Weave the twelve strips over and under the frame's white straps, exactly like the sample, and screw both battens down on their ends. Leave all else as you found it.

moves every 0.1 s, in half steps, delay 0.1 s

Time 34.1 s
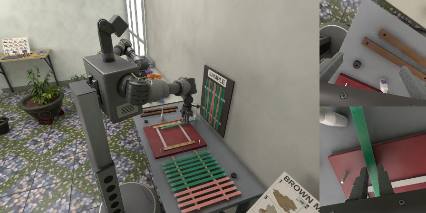C531 R550718550500600500530500405018e541616499 L462687594500600500582500557110e428585633

R500500500
hold
R496508499501500494500
R492514499503500490500
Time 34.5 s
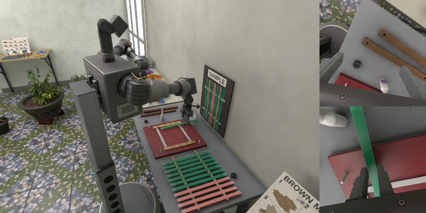C531 R550718550500600500530500405018e541616499 L462687594500600500582500557110e428585633

R475512494503500490500
R458506494
R447502492
R441502491e500498500
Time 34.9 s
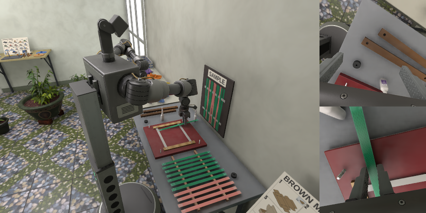C531 R545721550506600502530500405018e542617498 L462687594500600500582500557110e428585633

R439502491
R441500491
R447500492
R454500493
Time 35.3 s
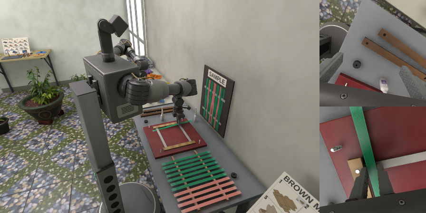C531 R533721548506600502530500405018e541618498 L462687594500600500582500557110e428585633

R464500495
R476500497
R488502498
R496500499500500500510
